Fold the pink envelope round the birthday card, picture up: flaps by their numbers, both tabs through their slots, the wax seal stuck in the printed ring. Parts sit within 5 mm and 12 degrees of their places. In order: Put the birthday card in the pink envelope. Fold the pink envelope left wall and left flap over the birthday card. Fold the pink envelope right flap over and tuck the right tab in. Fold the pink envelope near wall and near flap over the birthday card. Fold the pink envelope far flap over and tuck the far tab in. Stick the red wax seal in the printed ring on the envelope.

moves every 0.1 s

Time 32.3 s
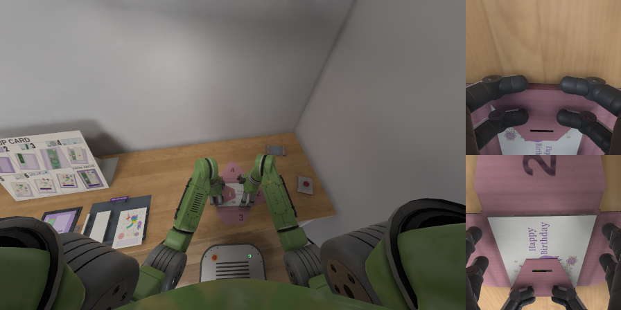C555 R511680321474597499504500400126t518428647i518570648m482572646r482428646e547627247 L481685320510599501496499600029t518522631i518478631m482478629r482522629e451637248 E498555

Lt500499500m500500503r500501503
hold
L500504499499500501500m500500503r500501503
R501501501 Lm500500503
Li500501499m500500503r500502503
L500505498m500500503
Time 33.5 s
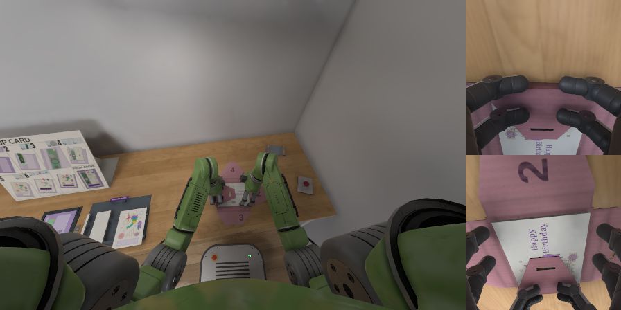C555 R514677321476597500492498400106t518439647i518561647m482561647r482438647e548626247 L482684320510599501496500600027t518521631i518479630m482478631r482522631e451636248 E498555

R513493499496515498500t500507500i500488500m500488500r500512500
R513497500496516498500t500504500i500488500m500488500r500512500 Lm500498503
R513500500496516497500t500504500i500488500m500488500r500512500 Li500499501r500503503
R513502499497516497500t500506500i500488495m500488496r500512496
R513502499497515497500t500508500i500488490m500488491r500512491 Lm500498502r500503502
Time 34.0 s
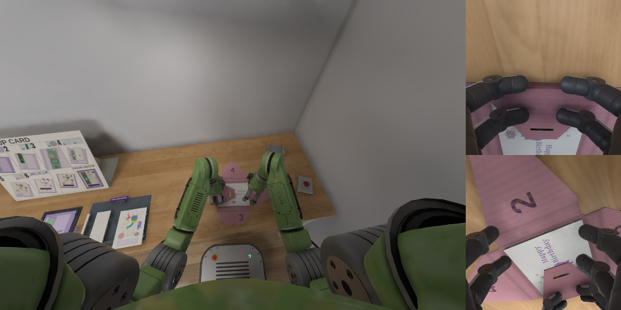C555 R521676320480598500463492407078t518448647i518542644m482542644r482457644e548626246 L481684320510599501496499600028t518522631i518478630m482478631r482521631e451636248 E498555

R512503499497515498500t500509500i500487485m500487485r500513485
R512502499497516498500t500509496i500489489m500489488r500511488 Lr500504502
R513502499497516497500t500509492i500489494m500490493r500510493
R513502499497516497500t500509489i500491498m500490498r500510498
R513503499497516497500t500512487i500494499m500494499r500506499
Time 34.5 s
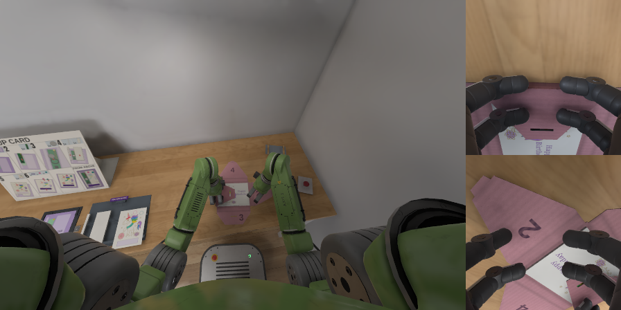C555 R528677319484599500437490423045t518464637i518525631m482525631r482475631e548626244 L481684320510599501496500600028t518522630i518478630m482478631r482521631e451636248 E498555

R512502499497516498500t500511492i500496500m500496500r500505500
R512502500498516498500t500509496i500498500m500498500r500502500e500505499 Le500500499
R513502500498516497500t500506499 Li500499501
R513502499498515497500t500505499
R512502499498515498500 Lt500499500r500505502
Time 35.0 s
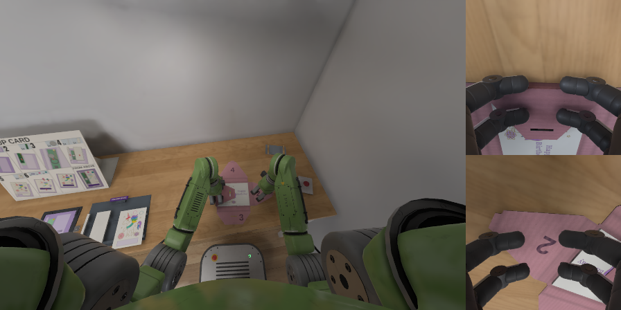C555 R535678319488599500417490445030t518476631i518522631m482522631r482478631e548628243 L481684320510599501496500600028t518522630i518478630m482478630r482521631e451636248 E498555

R512503499498516498500t500502500 Lm500497502
R513502499498516497500
R513502500498516497500t500501500 Li500498501
R512502500498516498500 Lm500497503
R512502499499516498500 Li500498502
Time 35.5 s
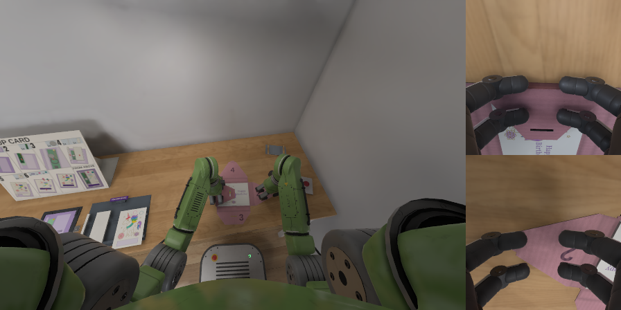C555 R542679318492600500404492473028t518478631i518522631m482522631r482478631e548629243 L481684320510599501496500600028t518522630i518478630m482478630r482522630e451636248 E498555

R513502498499516497500 Lr500505503
R513502499499516497500 Lt500501500
R512503499499515498500
R507506499499510499500
R502510500500504499500
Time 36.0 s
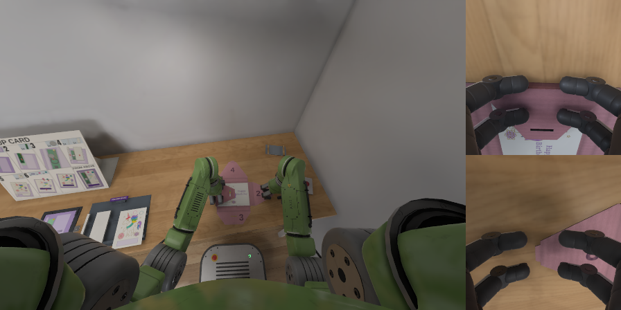C555 R547681318495600500400495497028t518478631i518522631m482522631r482478631e548630242 L481684320510599501496500600028t518522630i518478630m482478630r482522630e451636248 E498555

R500512501 Lt500500501
R500511501
R500510500
R500509500
R500506500 Lm500497503
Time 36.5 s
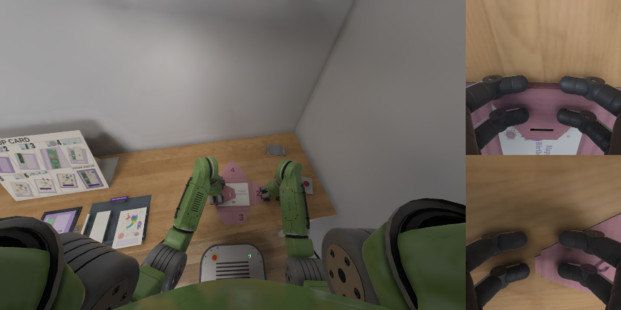C555 R547687318496600500400496496028t518478630i518522631m482522631r482478630e548632242 L481684320510599501496500600028t518522631i518478630m482478630r482522630e451636248 E498555

hold
hold
R498500499499500506500
R496499499499501510500
R495499499500501510500
R495500499500500507500 Li500497502m500496503
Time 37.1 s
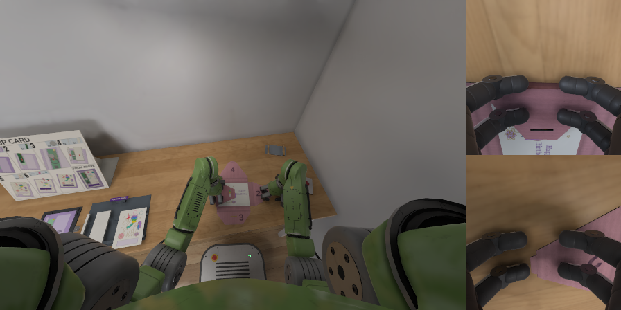C555 R545686318485599500401485497028t518478630i518522631m482522631r482478630e547633242 L481684320510599501496500600028t518522631i518478630m482478630r482522630e451636248 E498555

R496500499
R497500500 Lt500501500
R497500500500500498500
R498500500500500494500r500502500 Lr500504503
R498501500500500488500r500503500
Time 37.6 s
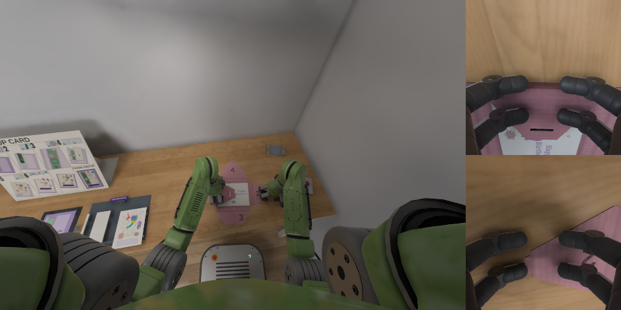C555 R544686318487599500401487497028t518478630i518522631m482522631r482475631e547633241 L481684320510599501496500600028t518522631i518478631m482478630r482522630e451636248 E498555

R498502500500500484500r500504499
R498501500500500487500r500504499
R498500500500500493500
R498500500500499497500r500505498
R498500500
